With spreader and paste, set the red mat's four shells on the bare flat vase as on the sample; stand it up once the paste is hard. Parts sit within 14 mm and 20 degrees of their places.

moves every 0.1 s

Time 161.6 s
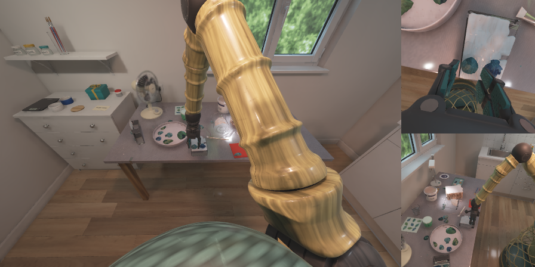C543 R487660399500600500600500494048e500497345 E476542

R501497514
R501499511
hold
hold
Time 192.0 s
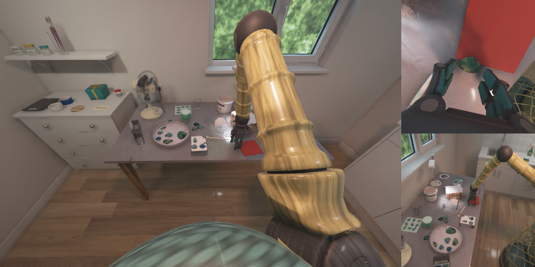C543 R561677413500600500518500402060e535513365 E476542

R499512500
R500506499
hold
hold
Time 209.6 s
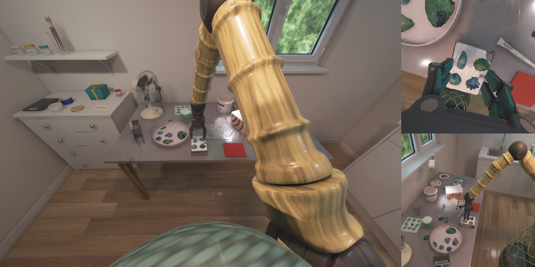C543 R493654414500600500600500506070e510497349 E476542

hold
hold
hold
hold
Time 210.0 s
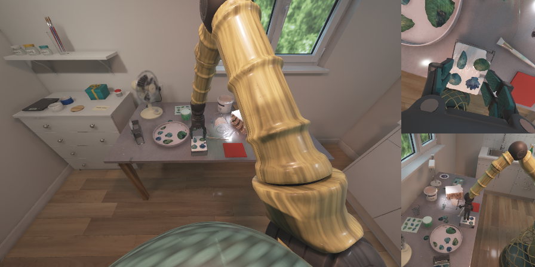C543 R493654414500600500600500506070e510497349 E476542

hold
hold
hold
hold
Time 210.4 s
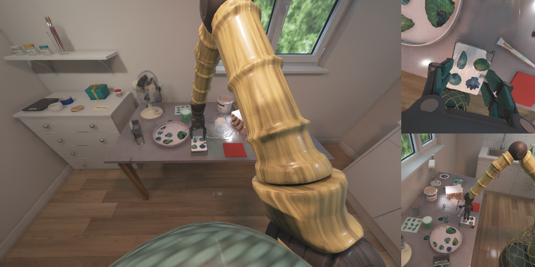C543 R493654414500600500600500506070e510497349 E476542

hold
hold
hold
hold
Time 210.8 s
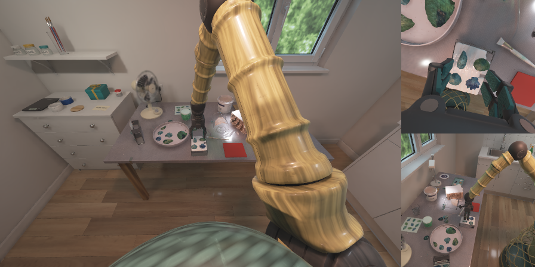C543 R493654414500600500600500506070e510497349 E476542

hold
hold
hold
hold
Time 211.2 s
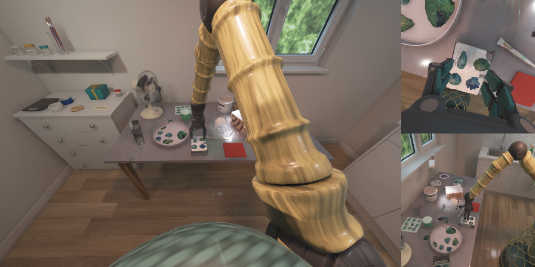C543 R493654414500600500600500506070e510497349 E476542

hold
hold
hold
hold
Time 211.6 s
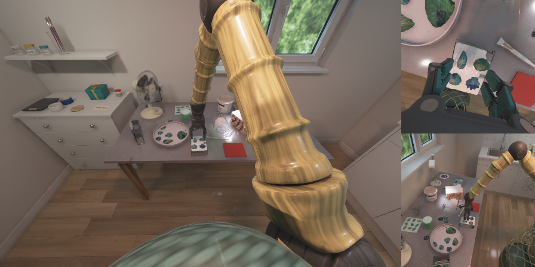C543 R493654414500600500600500506070e510497349 E476542

hold
hold
hold
hold
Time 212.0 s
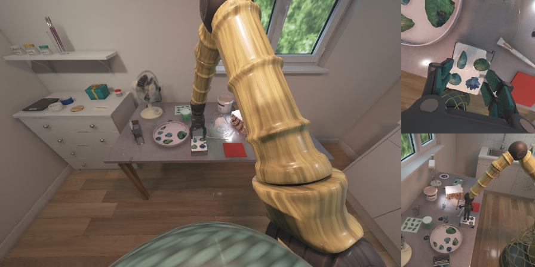C543 R493654414500600500600500506070e510497349 E476542

hold
hold
hold
hold
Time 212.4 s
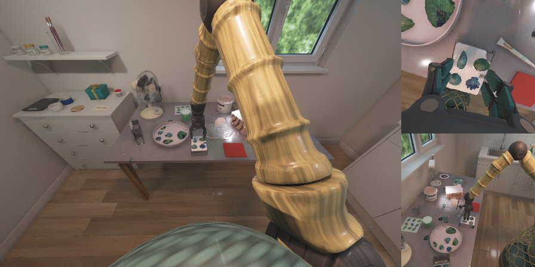C543 R493654414500600500600500506070e510497349 E476542

hold
hold
hold
hold
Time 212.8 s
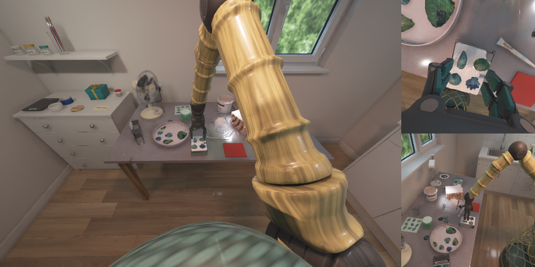C543 R493654414500600500600500506070e510497349 E476542

hold
hold
hold
hold
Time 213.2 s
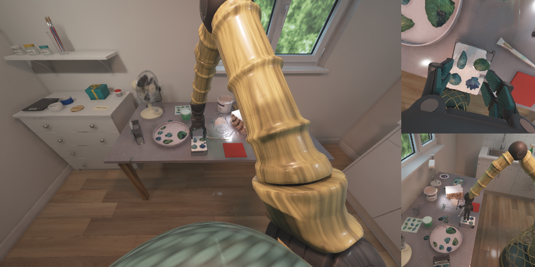C543 R493654414500600500600500506070e510497349 E476542

hold
hold
hold
hold
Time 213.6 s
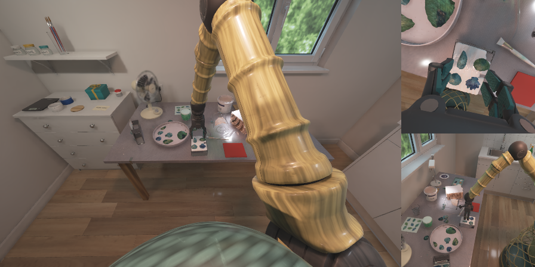C543 R493654414500600500600500506070e510497349 E476542

hold
hold
hold
hold
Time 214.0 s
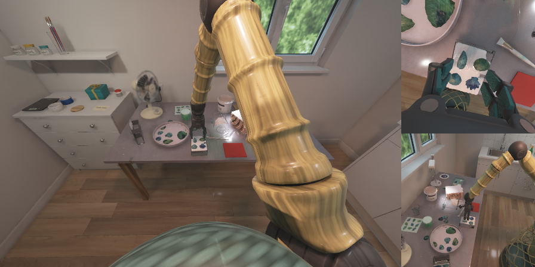C543 R493654414500600500600500506070e510497349 E476542

hold
hold
hold
hold
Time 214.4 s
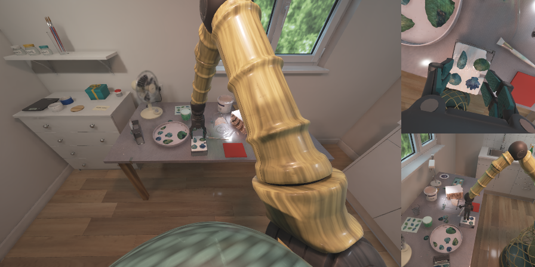C543 R493654414500600500600500506070e510497349 E476542

hold
hold
hold
hold
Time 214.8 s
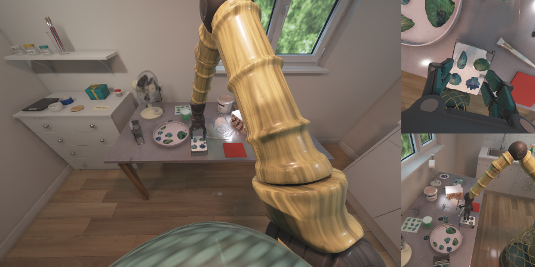C543 R493654414500600500600500506070e510497349 E476542

hold
hold
hold
hold
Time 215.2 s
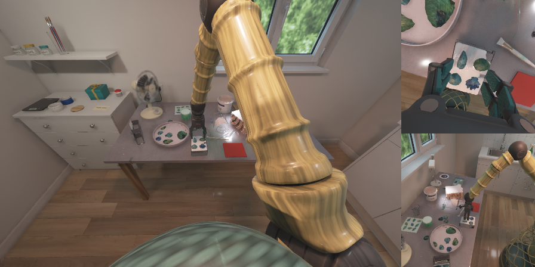C543 R493654414500600500600500506070e510497349 E476542

hold
hold
hold
hold
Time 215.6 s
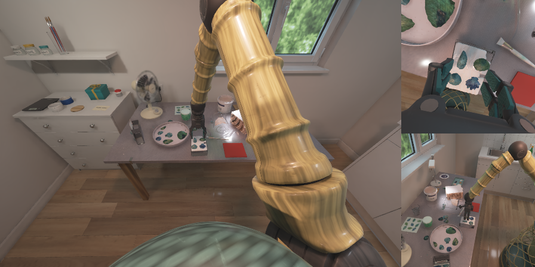C543 R493654414500600500600500506070e510497349 E476542

hold
hold
hold
hold
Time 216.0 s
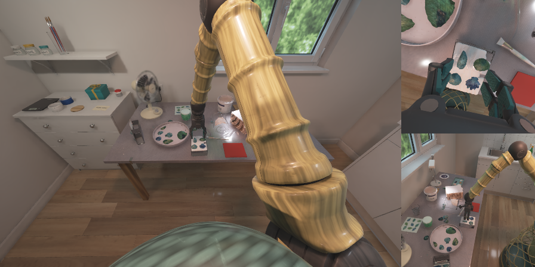C543 R493654414500600500600500506070e510497349 E476542

hold
hold
hold
hold
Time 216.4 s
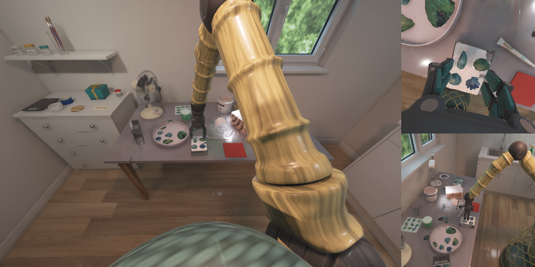C543 R493654414500600500600500506070e510497349 E476542

hold
hold
hold
hold
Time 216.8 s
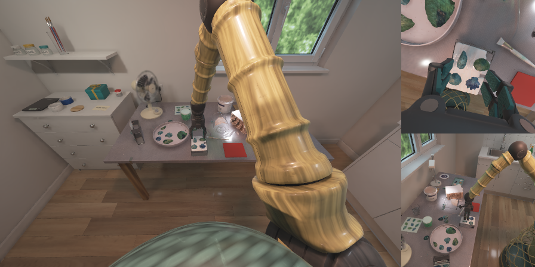C543 R493654414500600500600500506070e510497349 E476542

hold
hold
hold
hold
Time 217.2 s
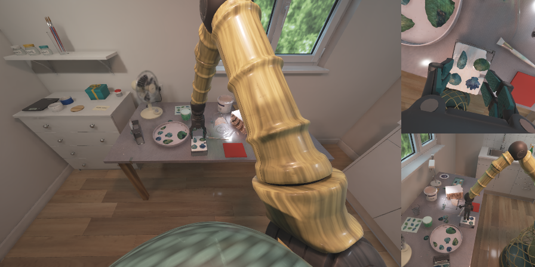C543 R493654414500600500600500506070e510497349 E476542

hold
hold
hold
hold
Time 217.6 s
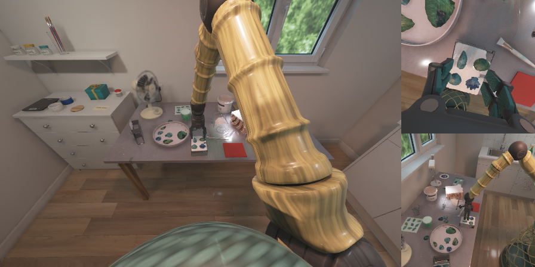C543 R493654414500600500600500506070e510497349 E476542

hold
hold
hold
hold
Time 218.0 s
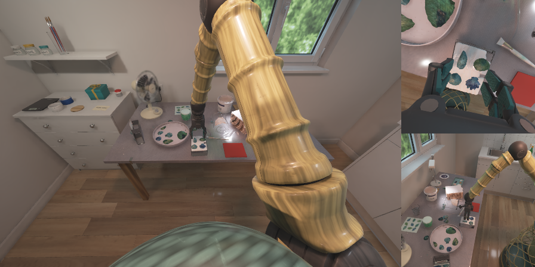C543 R493654414500600500600500506070e510497349 E476542

hold
hold
hold
hold
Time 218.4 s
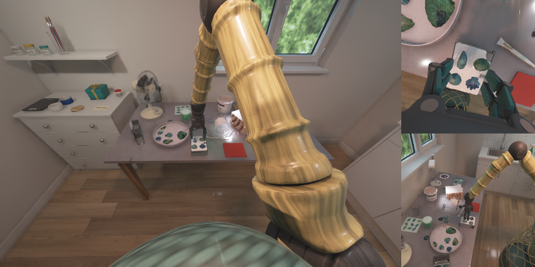C543 R493654414500600500600500506070e510497349 E476542

hold
hold
hold
hold
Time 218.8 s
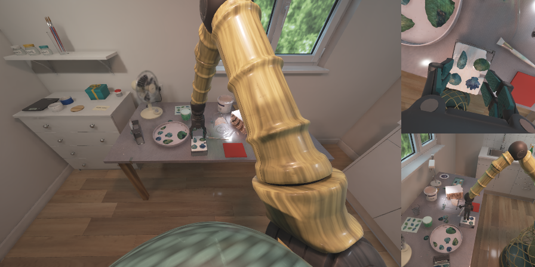C543 R493654414500600500600500506070e510497349 E476542

hold
hold
hold
hold
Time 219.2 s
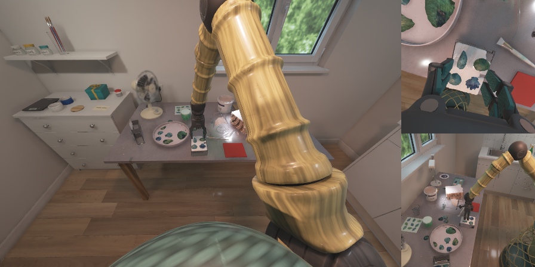C543 R493654414500600500600500506070e510497349 E476542

hold
hold
hold
hold
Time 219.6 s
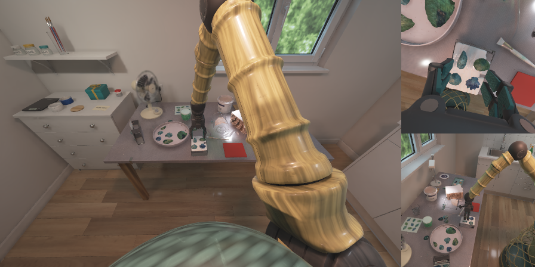C543 R493654414500600500600500506070e510497349 E476542

hold
hold
hold
hold
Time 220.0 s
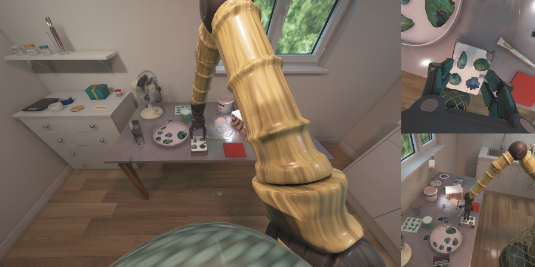C543 R493654414500600500600500506070e510497349 E476542

hold
hold
hold
hold
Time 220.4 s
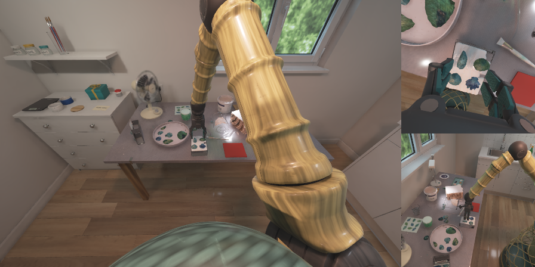C543 R493654414500600500600500506070e510497349 E476542

hold
hold
hold
hold
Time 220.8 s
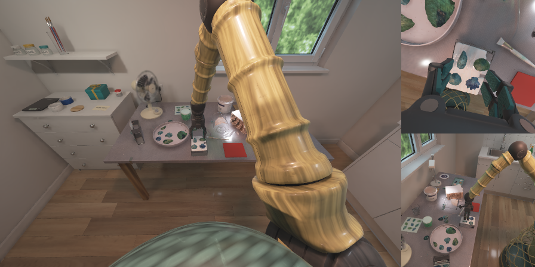C543 R493654414500600500600500506070e510497349 E476542

hold
hold
hold
hold
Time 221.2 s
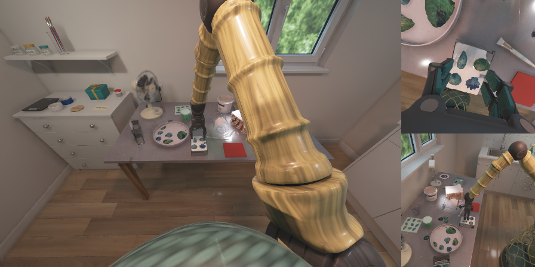C543 R493654414500600500600500506070e510497349 E476542

hold
hold
hold
hold
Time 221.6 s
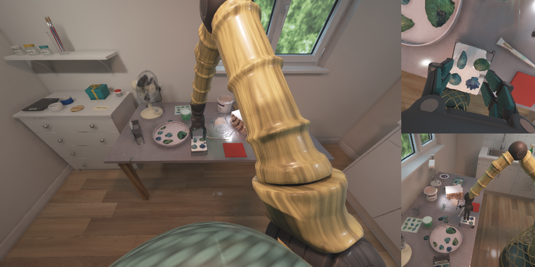C543 R493654414500600500600500506070e510497349 E476542

hold
hold
hold
hold
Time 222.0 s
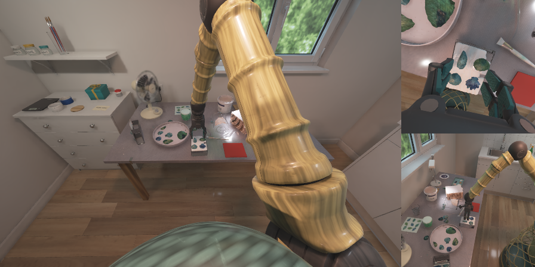C543 R493654414500600500600500506070e510497349 E476542

hold
hold
hold
hold
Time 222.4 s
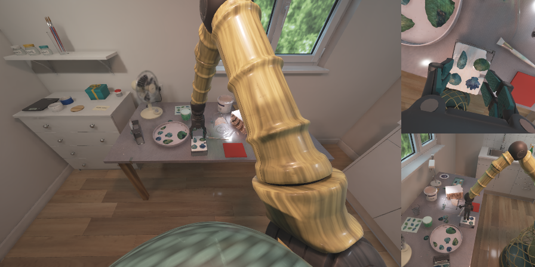C543 R493654414500600500600500506070e510497349 E476542

hold
hold
hold
hold
